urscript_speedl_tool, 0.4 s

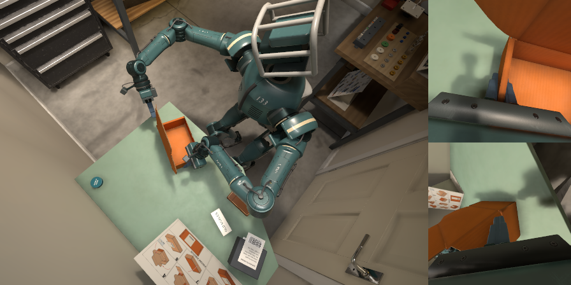R -209 865 441, 26 71 -65, -29 70 65, 0. L -58 958 234, -50 84 -21, -40 -1 92, 9. Base. Camera 981, 8 94 34, 100 -8 0

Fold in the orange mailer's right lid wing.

speedl(in_tool([-0.062, -0.048, 0.047, -0.26, 0.50, -0.06]), a=5) # right
rq_move(255) # right
speedl(in_tool([0.000, 0.000, 0.000, 0.00, 0.00, 0.00]), a=5) # left
rq_move(239) # left
set_base([0.000, 0.000, 0.000])
